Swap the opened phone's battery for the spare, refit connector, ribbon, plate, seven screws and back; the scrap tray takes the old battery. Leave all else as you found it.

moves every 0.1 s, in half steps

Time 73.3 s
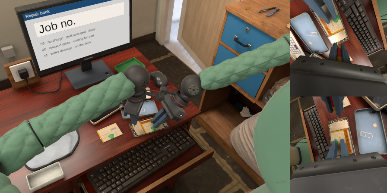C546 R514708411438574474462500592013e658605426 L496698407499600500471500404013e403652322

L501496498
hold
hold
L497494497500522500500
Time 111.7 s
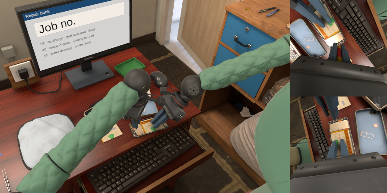C546 R514708411437574474462500592013e658606426 L497700404500600500464500407013e420684312

L498494499500580500500
L500496497501596498500
L500496497501608498500
L500498497500616500500
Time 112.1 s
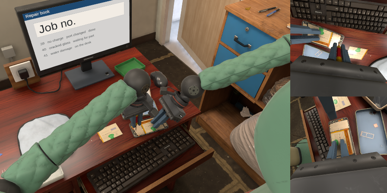C546 R514708411437574474462500592013e658606426 L497699404500600500409500460013e411672315

L500498497500616500500e468438522
L498496499500620500500
L498496499500620500500
L500496497500618500500
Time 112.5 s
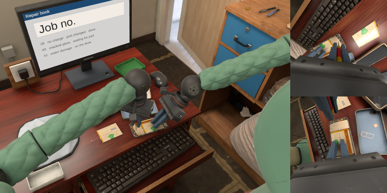C546 R514708411437574474462500592013e658606426 L497699404500600500410500544013e405660319

L497496497500620500500
L498496499500618500500
L498498499500620500500
L498498499500620500500
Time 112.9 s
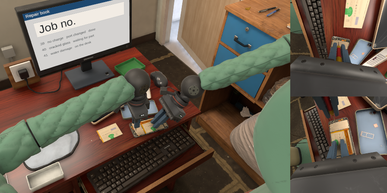C546 R514708411437574474462500592013e658606426 L496699404500600500474500597013e401650322

L498498499500618500500
L501496498500618500500e491452519
L501496498500618500500
L498496499501616498500
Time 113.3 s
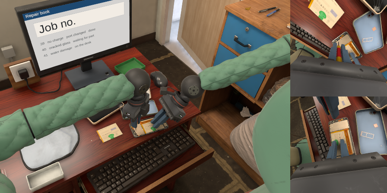C546 R514708411437574474462500592013e658606426 L497699404500600500557500582013e398639325

L500498497501614498500
L500498497500610500500
L501496498500612500500
L501496498500614500500
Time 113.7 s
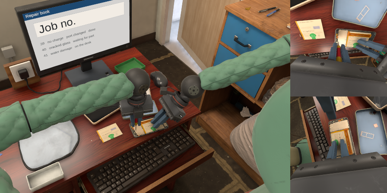C546 R514708411437574474462500592013e658606426 L497699404501600500599500514013e397632327

L500498497501610498500e500464513
L498498499501580498500
L498498499500534500500
L500500497
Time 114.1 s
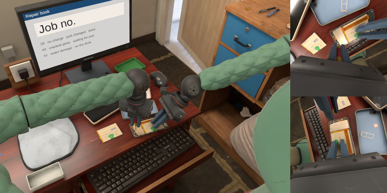C546 R514708411437574474462500592013e658606426 L497700404501600500595499469013e397626329

L500500497502500501500
L500500497
L500500497
L500500497499500502500
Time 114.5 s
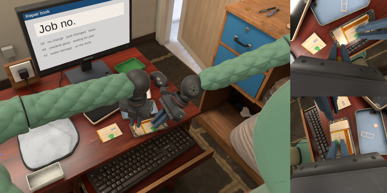C546 R514708411437574474462500592013e658606426 L497700404500600501595500469013e397626329

hold
hold
L498502499501454498500
L498504499501408498500
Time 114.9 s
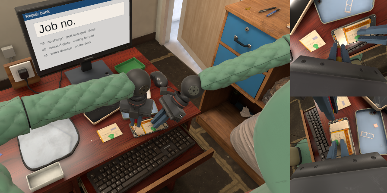C546 R514708411437574474462500592013e658606426 L497700404500600500599500490013e397627329

L498504499500390500500
L500504497500388500500
L500504497500386500500
L498504496501384498500
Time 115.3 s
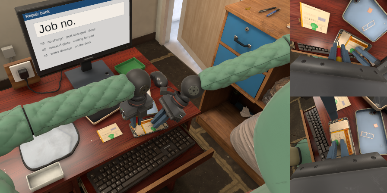C546 R514708411437574474462500592013e658606426 L497700404499600500575500566013e398636326

L498504496501386498500
L500504497500384500500e511542491
L500504497498380499500
L500504497498382499500
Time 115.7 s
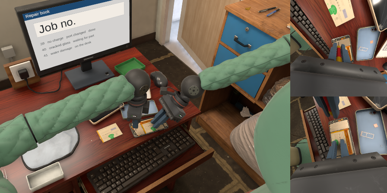C546 R514708411437574474462500592013e658606426 L496700404500600500502500600013e399644324

L500504497500380500500
L500504497500380500500
L500504497501380498500
L500504497501378498500
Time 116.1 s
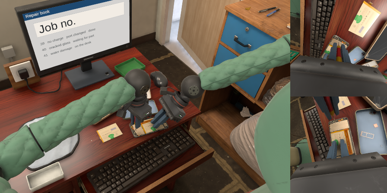C546 R514708411437574474462500592013e658606426 L496700404499600500433499574013e403655321

L500504497501380498500e526556485
L500504497500380497500
L500504497500378497500
L501504498500380500500
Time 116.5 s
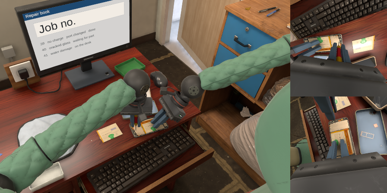C546 R514708411437574474462500593013e658606426 L497700404500600500401500485013e408666317

L501504498500380500500
L501504498500380500500e543562484
L500504497501382498500
L500504497501384498500
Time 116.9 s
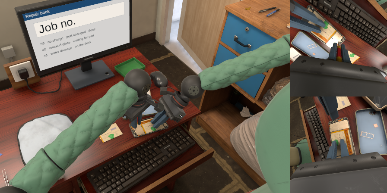C546 R514708411437574474462500593013e658606426 L497700404499600500446500416013e416679314

L500500497501414498500e535540490
L500494497498460499500e505500504
L500492497498512499500e472460518
L500494497500552500500e462446520
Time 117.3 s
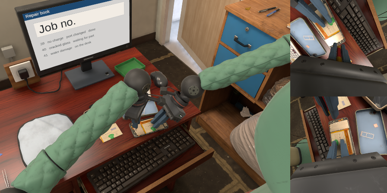C546 R514708411437574474462500592013e658606426 L497699404500600500461500408013e417680313

L498494499501574498500
L498496499501590498500
L500496497500604500500
L500498497500616500500
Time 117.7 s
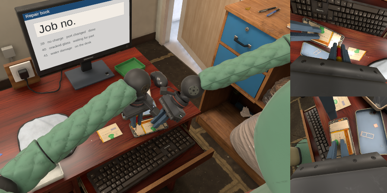C546 R514708411437574474462500592013e658606426 L497699404500600500411500454013e410670316

L498498499500618500500e470440522
L498496499500618500500
L500496497500618500500
L500496497500618500500
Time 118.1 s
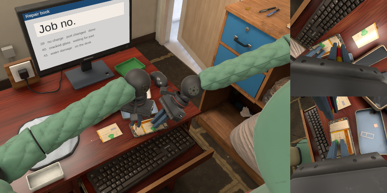C546 R514708411437574474462500592013e658606426 L497699404500600500408500538013e404657320

L498496499500616500500
L498496499500618500500
L498498499500616500500e487450518
L498498499500616500500
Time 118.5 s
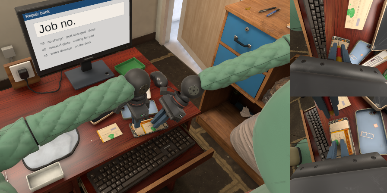C546 R514708411437574474462500592013e658606426 L496699404500600500468500595013e400647323

L498496499500618500500
L500496497500618500500
L500496497500616500500
L501498498501612498500
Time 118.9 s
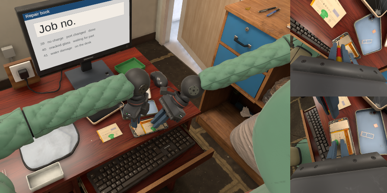C546 R514708411437574474462500592013e658606426 L496699404500600500550500586013e398638325

L501498498501612498500
L498496499500612500500e498462514
L500496497500612500500
L501496498501612498500
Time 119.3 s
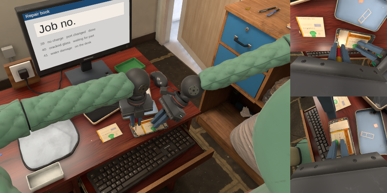C546 R514708411437574474462500592013e658606426 L496699404500600500595500532013e397630328

L501498498501612498500
L500498497502594501500
L498498499502552501500
L498500499
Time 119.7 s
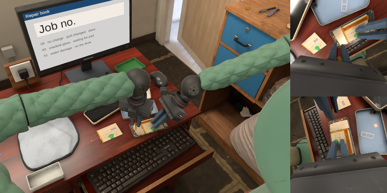C546 R514708411437574474462500592013e658606426 L497699404500600500595500469013e397625329

L500502497500502500500
L500502497
Le506496508
hold
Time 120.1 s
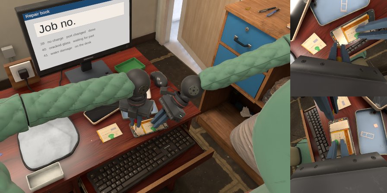C546 R514708411437574474462500592013e658606426 L497700404500600500595500468013e397625329

hold
hold
L500500497500500500500
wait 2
L498502499500454500500
L498504499500408500500
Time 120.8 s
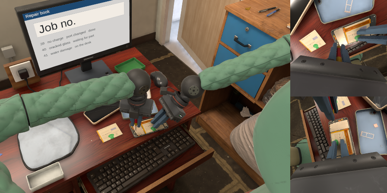C546 R514708411437574474462500592013e658606426 L497700404499600500599501489013e397625329

L498504499501388498500
L500504497501386498500
L500504497501386498500
L500504497500386500500
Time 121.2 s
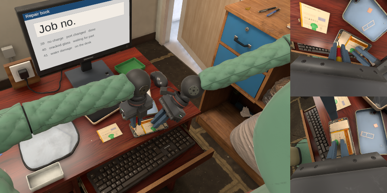C546 R514708411437574474462500592013e658606426 L497700404500600501582500557013e397633327

L500504497498386499500e509540492
L500504497498380499500
L500504497501382498500
L500504497501380498500
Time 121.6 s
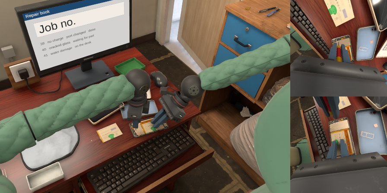C546 R514708411437574474462500592013e658606426 L496700404500600500512500599013e399641325

L500504497501380498500
L500504497500380500500
L500504497498382499500
L500504497500378497500e520554486
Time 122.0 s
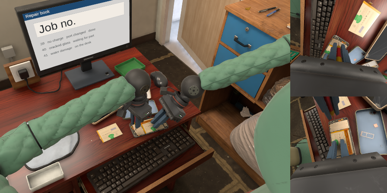C546 R514708411437574474462500592013e658606426 L496700404499600500433500574013e402652322

L500504497501378498500
L501504496500378500500
L500504497500380500500
L500504497500382497500
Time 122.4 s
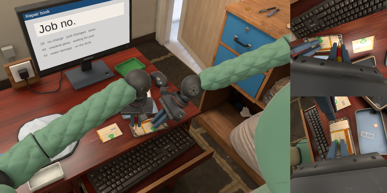C546 R514708411437574474462500592013e658606426 L497700404499600500401499486013e406663318

L500504497500382497500e533558483
L501504498500380500500
L501504498500380500500
L501504498501382498500
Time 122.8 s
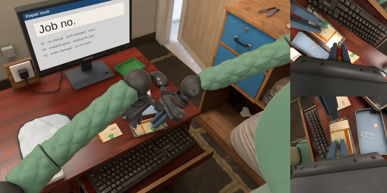C546 R514708411437574474462500592013e658606426 L497700404499600500437499422013e413675315

L500500497501412498500e530540489
L500494497e503500503
L500492497500512497500e474460515
L500494497500552500500e465446520
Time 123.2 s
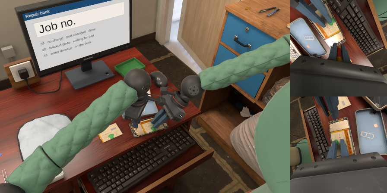C546 R514708411437574474462500592013e658606426 L497699404500600500461500408013e414676314

L498496499500572500500
L500496497500588500500
L500494497498604499500
L498496499500616500500e472442521
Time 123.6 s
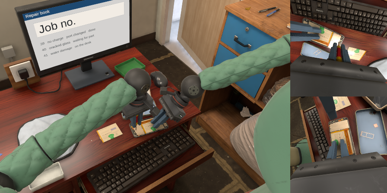C546 R514708411437574474462500592013e658606426 L497699404500600500416500445013e408666317

L498498499500616500500
L498496496500618500500
L500496497498618499500
L498498499500616500500e486450517
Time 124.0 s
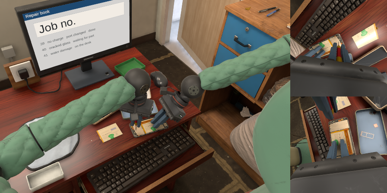C546 R514708411437574474462500592013e658606426 L497699404500600500407500537013e403654321

L498498499501618498500
L498496499501620498500
L500498497500618500500
L498496499500616500500
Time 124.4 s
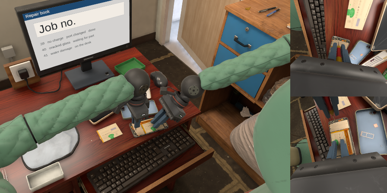C546 R514708411437574474462500592013e658606426 L496699404500600500468500595013e399644323

L500496497500616500500e494454519
L498496499500612500500
L500496500500612500500
L501498498501612498500
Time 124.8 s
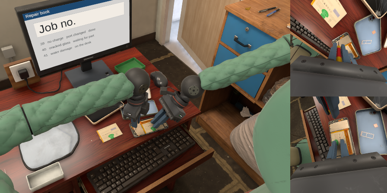C546 R514708411437574474462500592013e658606426 L496699404500600500548500588013e398635326

L500498497501612498500
L498496499503614500500e500466513
L500498497502612501500
L501496498500612500500
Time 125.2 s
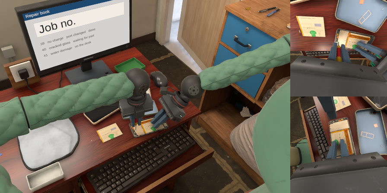C546 R514708411437574474462500592013e658606426 L497699404500600500597500525013e397628328

L500498497500612500500
L498496499501600498500
L500500497500560500500
Le506496508
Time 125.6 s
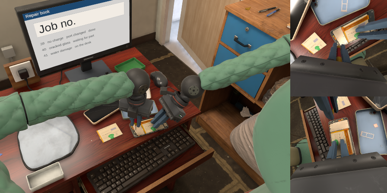C546 R514708411437574474462500592013e658606426 L497699404500600500595500468013e397623330

L500500497
L500500497
L500502497
L500500497502500501500
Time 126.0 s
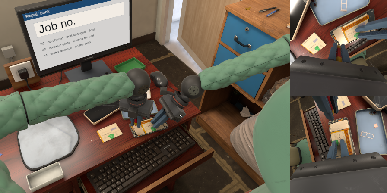C546 R514708411437574474462500592013e658606426 L497700404500600500595500468013e397623330

hold
hold
L498500499
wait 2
L498502499500454500500
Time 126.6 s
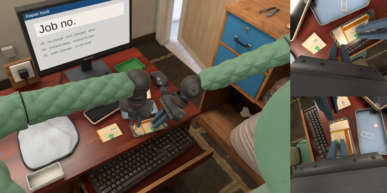C546 R514708411437574474462500592013e658606426 L497700404500600500595500468013e397623330

L498504499500408500500
L500504497500390500500e505536494
L500504497500388500500
L500504497500388500500
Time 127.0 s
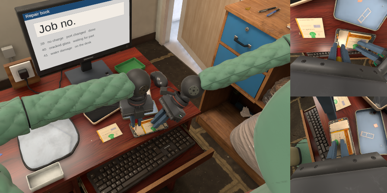C546 R514708411437574474462500592013e658606426 L497700404500600500596500530013e397628328

L498504496501386498500
L498504496501388498500e506542490
L498504496500386497500
L500504497498386499500
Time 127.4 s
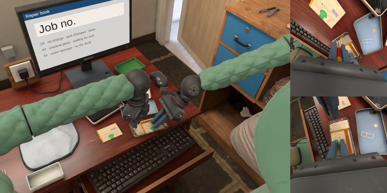C546 R514708411437574474462500592013e658606426 L496700404500600501534499594013e398636326

L500504497500382500500
L500504497499382502500
L500504497500380500500e516548490
L500504497500382500500
